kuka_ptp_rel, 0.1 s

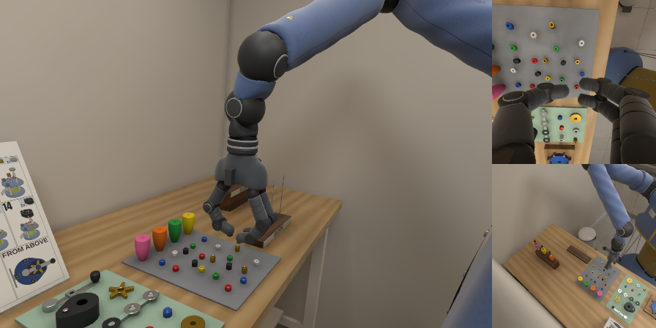R joints 123 6 -114 120 -57 19 -6, 551 120 100, 0 -1 -100, -88 -47 0, 15, tips 0 -19 159, 15 18 160, -15 18 160. Torso joints 627. Base. Camera 43 453 393, 81 -54 -22, -54 -84 7

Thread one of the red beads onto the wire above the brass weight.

PTP_REL {A1 -1.08, A2 -1.47, A3 -0.12, A4 -0.08, A5 0.32, A6 -1.32, A7 1.23}
SET_torso({t1 -1.5})
